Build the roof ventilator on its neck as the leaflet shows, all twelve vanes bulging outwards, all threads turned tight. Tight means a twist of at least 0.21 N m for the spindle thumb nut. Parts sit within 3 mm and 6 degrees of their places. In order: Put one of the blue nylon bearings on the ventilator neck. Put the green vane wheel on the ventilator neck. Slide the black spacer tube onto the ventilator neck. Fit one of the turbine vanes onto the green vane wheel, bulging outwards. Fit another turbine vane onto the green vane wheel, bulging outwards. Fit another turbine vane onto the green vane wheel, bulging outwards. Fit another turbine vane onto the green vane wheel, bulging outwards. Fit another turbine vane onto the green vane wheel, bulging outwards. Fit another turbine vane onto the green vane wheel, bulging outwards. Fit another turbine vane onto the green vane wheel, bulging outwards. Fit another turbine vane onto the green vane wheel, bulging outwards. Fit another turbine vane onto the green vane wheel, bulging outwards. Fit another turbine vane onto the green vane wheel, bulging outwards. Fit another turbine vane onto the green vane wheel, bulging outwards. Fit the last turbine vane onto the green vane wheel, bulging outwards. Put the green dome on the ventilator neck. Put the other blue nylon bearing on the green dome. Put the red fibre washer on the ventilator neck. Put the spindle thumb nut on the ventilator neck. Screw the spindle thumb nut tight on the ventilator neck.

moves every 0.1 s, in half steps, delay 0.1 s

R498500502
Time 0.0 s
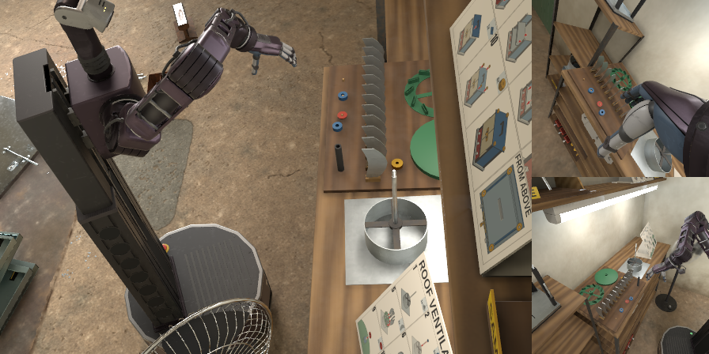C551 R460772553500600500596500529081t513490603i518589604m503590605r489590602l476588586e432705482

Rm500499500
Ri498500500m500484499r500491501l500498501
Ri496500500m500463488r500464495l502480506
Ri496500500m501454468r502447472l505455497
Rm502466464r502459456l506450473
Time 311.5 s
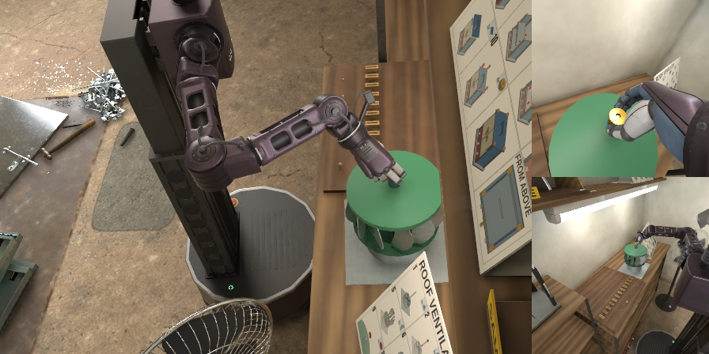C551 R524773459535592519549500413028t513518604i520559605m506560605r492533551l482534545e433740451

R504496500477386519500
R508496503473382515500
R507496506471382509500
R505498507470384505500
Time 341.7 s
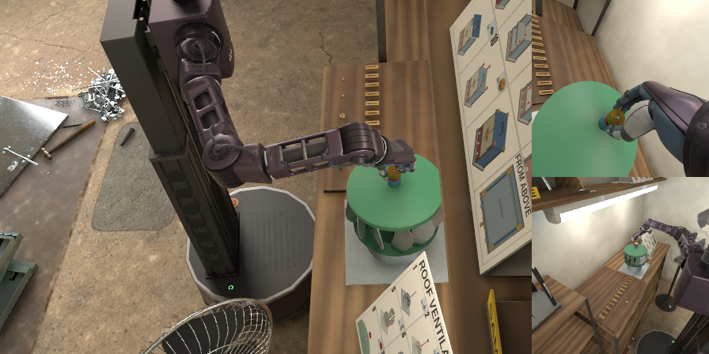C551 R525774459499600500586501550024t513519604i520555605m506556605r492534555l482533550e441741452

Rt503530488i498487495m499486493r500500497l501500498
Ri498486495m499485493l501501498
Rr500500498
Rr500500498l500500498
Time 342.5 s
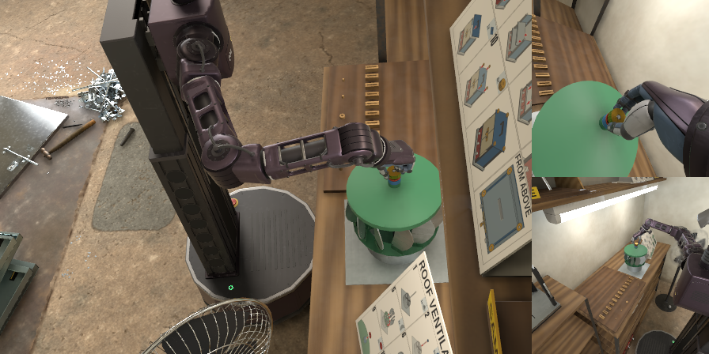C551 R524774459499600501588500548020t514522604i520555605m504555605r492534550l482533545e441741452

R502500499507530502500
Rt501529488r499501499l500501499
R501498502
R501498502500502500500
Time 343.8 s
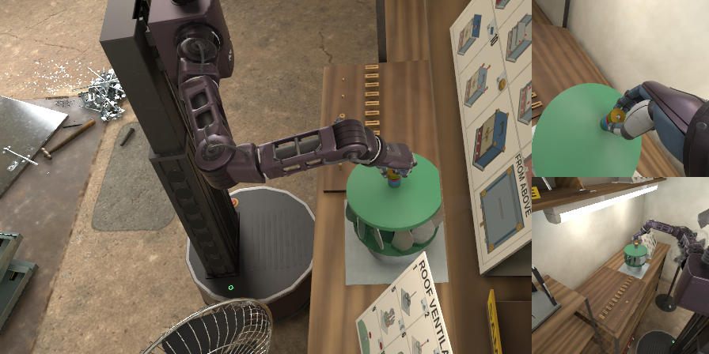C551 R524774459498600507597500524020t513522604i520555605m504555605r491535547l482535543e438741452

hold
hold
R502500499503514501500
R502500499507524502500
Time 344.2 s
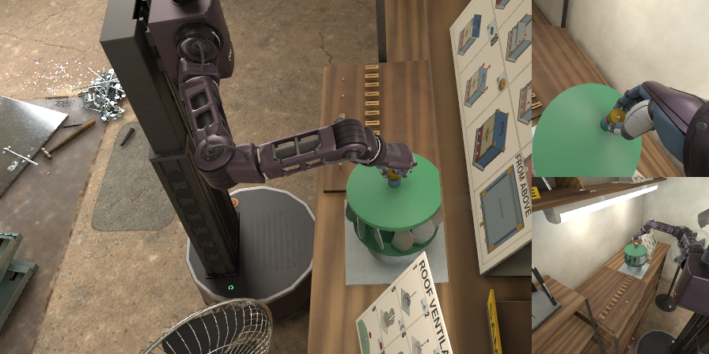C551 R524774459498600508597500522020t513522604i520555605m504555605r491535547l482535543e438740452

R500498500506522500500
hold
R500498500500504500500
hold
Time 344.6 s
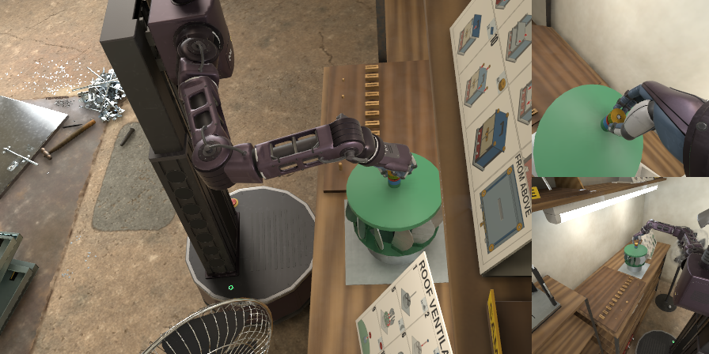C551 R524774459499599511599500511020t512522604i520555605m504555605r491535547l482535543e436740451

hold
hold
R500500500502510499500
R500500500504518500500
R500500500504516500500
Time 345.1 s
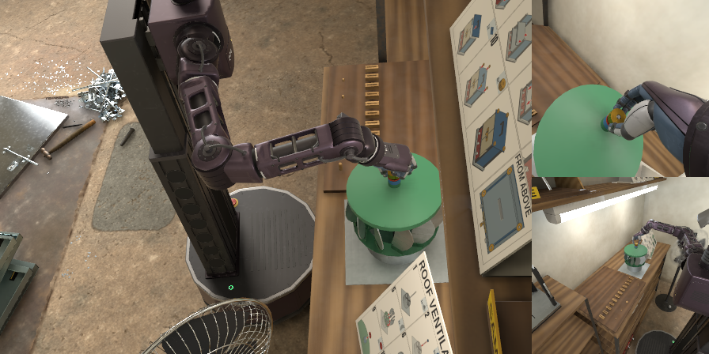C551 R524774459499599512600500508020t512522604i520555605m504556605r491535547l482535543e436740451

hold
hold
hold
R499498498503514501500
R499498498506526500500
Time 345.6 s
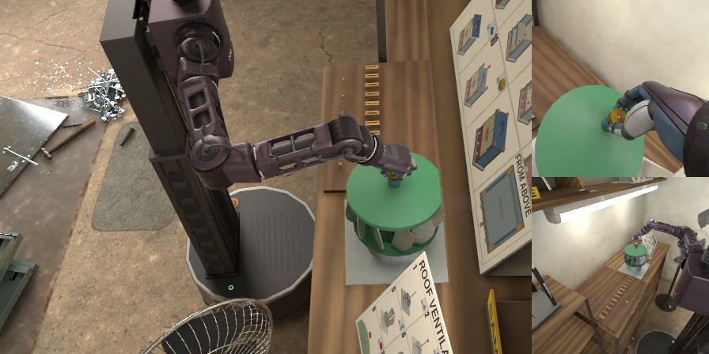C551 R524774459500599514600500503020t512522604i520555605m504556605r491535547l482535543e435740451

R499500498506524500500
hold
R499500498500504500500
hold
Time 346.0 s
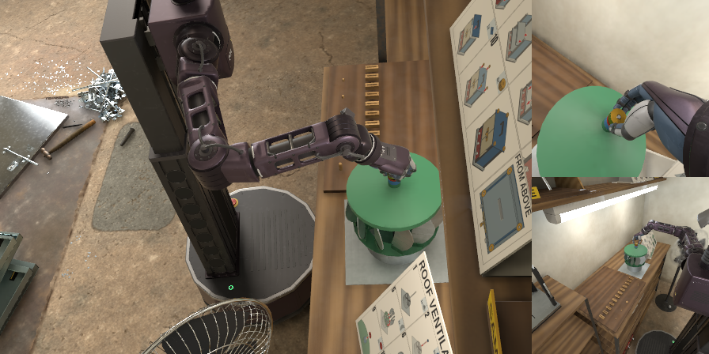C551 R524774459501599517600500491020t511522604i520554605m504556605r491535547l482535543e434740451

hold
R499500498502510499500
R499500498504518499500
R499500498504518499500
hold
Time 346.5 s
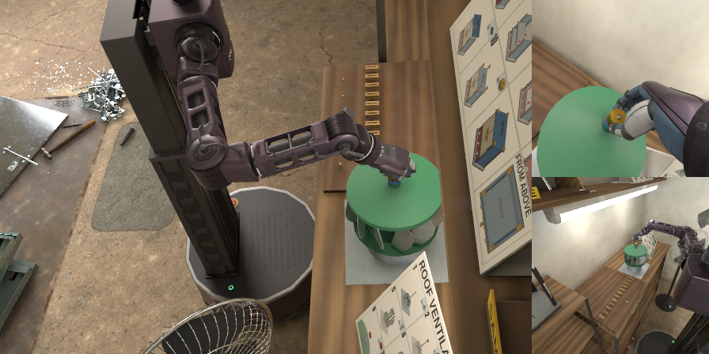C551 R524774459503598518599500485020t511522604i520554605m504556605r491535547l482535543e434739451

hold
hold
R499500498504514500500t506529488r500501499
R499500496506526500500
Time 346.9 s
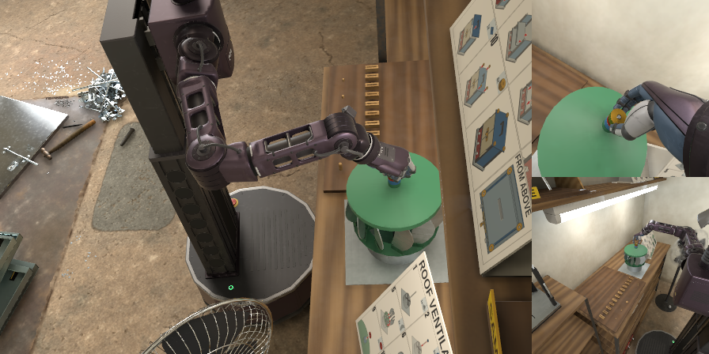C551 R524774459504598518598500482020t510523604i520554605m504556605r491535547l482535543e433739451

R499500496506524498500
R499500498502512499500
hold
hold
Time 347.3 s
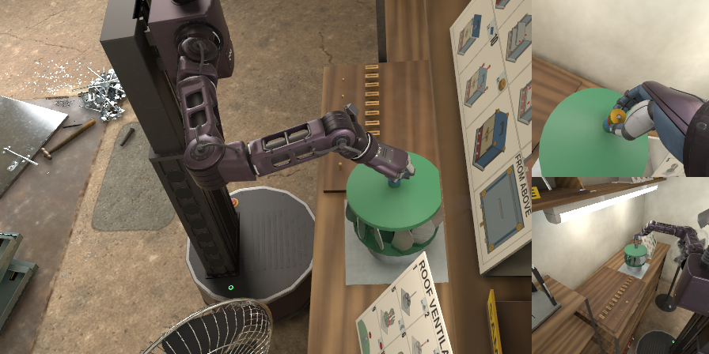C551 R524774459507598521595500470020t510523604i520554605m504556605r492536547l482535542e432739451

R499500498502512499500t507529488i498487495
R500500500504520499500
R498500501504518499500
hold
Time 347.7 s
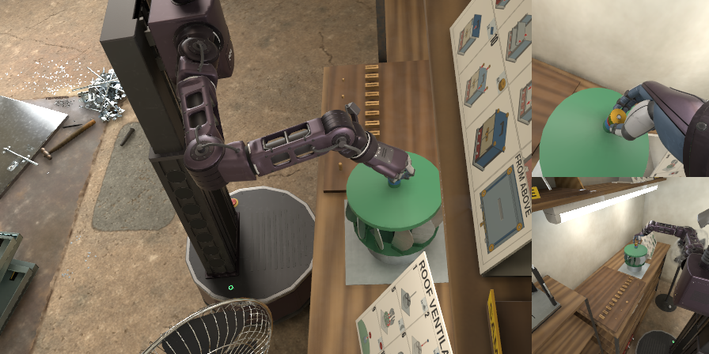C551 R524774459508597522594500465020t510522604i520554605m504556605r492536547l482535542e432739451

R500500500t509529488m500484493
hold
hold
R501500502502510499500
R499500503504520499500t510529488i498486495
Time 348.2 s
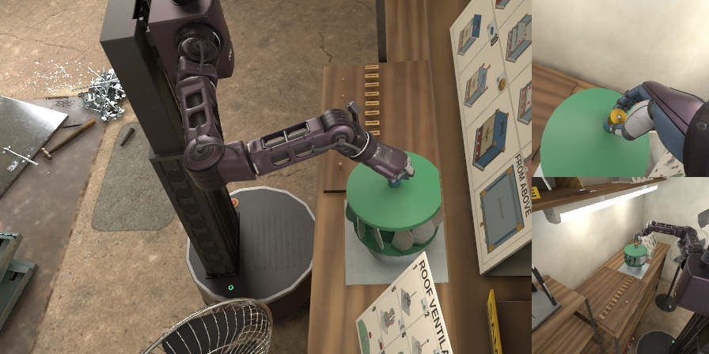C551 R524774459509597522592500462020t510522604i520554605m505556605r492536547l482535542e432739451

R499500503504518499500
hold
hold
hold
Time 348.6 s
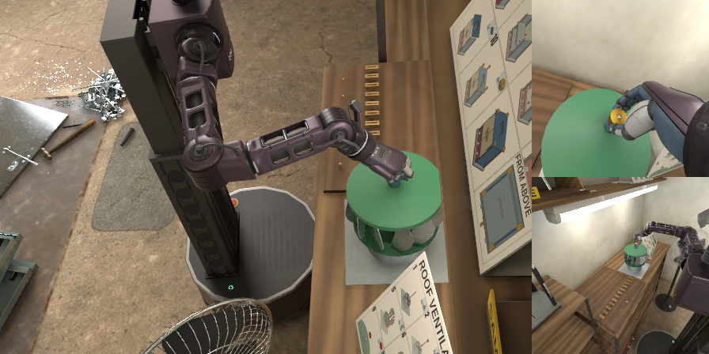C551 R524774459511597523589500454020t510523604i520554605m505557605r492536547l482535542e432739450

R499500503503510497500t511529488
R499500503505520496500
hold
R501500502502510499500
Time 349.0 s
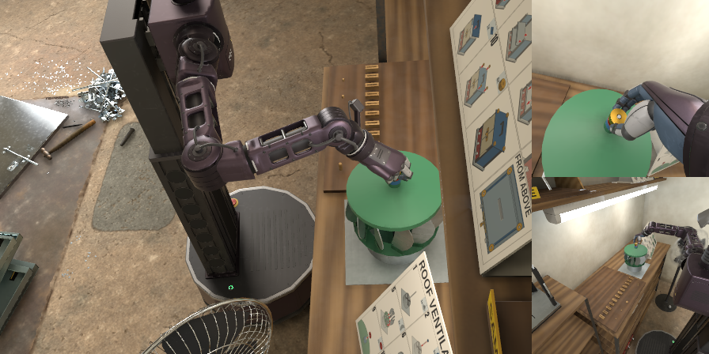C551 R524774459515596524585500448020t510523604i520554605m505557605r492536547l482535542e431739450

Rt512529488
hold
hold
R499500503502510499500t513529488i497486494
